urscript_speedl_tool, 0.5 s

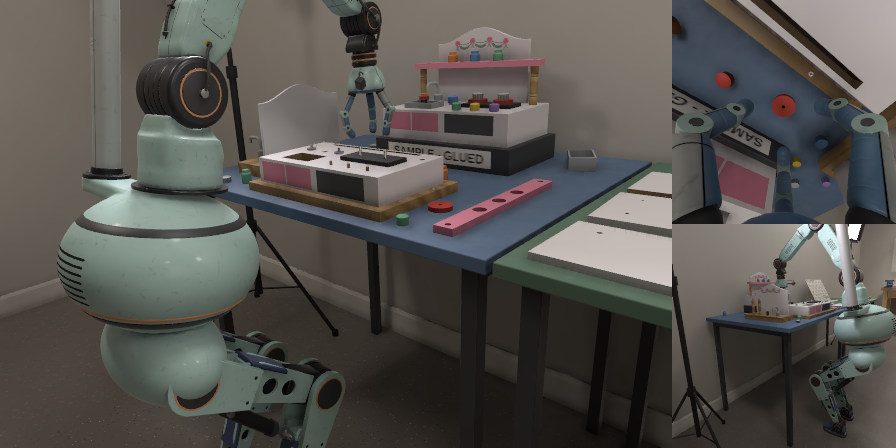R 70 199 1272, 4 100 -4, -75 5 66, 77, tips 0 -47 147, 40 23 147, -40 23 147. Base. Camera 1060, -2 32 95, 100 7 0

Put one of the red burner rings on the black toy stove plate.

speedl(in_tool([-0.025, 0.007, 0.106, -0.08, 0.00, -0.01]), a=5)
rq_move(116)
set_thumb([0.000, 0.000, 0.000])
set_index([0.000, 0.000, 0.000])
set_middle([0.000, 0.000, 0.000])
set_base([0.000, 0.000, 0.000])
